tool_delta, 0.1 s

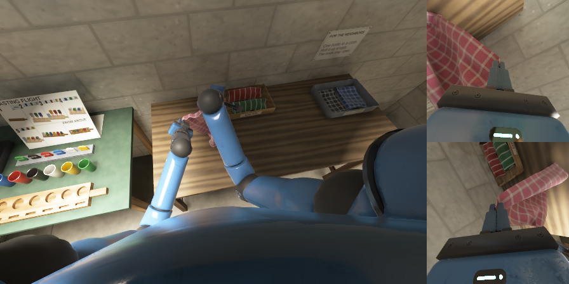R 27 530 505, 16 68 72, -15 74 -66, 6. L -156 657 468, -18 48 86, -80 -58 16, 2. Base. Camera 932, 0 88 48, 100 0 0

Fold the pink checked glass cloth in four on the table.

R510503495499492492498 L497514486504504516501 B500500500
